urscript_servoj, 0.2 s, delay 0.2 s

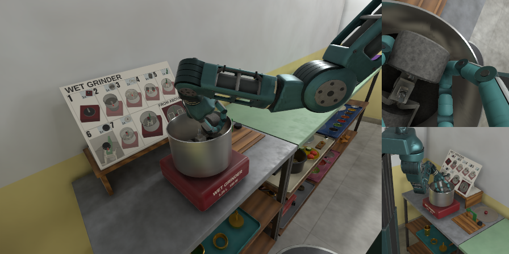R joints -90 32 75 -47 -95 -157, 214 416 217, 35 -44 -83, -72 -69 7, 43, tips 0 -76 150, 6 4 150, -6 3 151. Torso joints 810. Base. Camera -311 418 514, 86 15 -49, 10 -99 -12
servoj([-1.5647, 0.5503, 1.3095, -0.8203, -1.6578, -2.7445])
rq_move(181)
set_thumb([0.000, -0.076, 0.150])
set_index([0.006, 0.004, 0.150])
set_middle([-0.006, 0.003, 0.151])
set_torso([0.810])
set_base([0.000, 0.000, 0.0000])

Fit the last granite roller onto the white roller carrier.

servoj([-1.5742, 0.5536, 1.1538, -0.8395, -1.5784, -2.6188])
rq_move(207)
set_thumb([0.000, -0.024, 0.145])
set_index([-0.021, -0.020, 0.120])
set_middle([0.021, -0.021, 0.122])
set_base([0.000, 0.000, -0.0004])
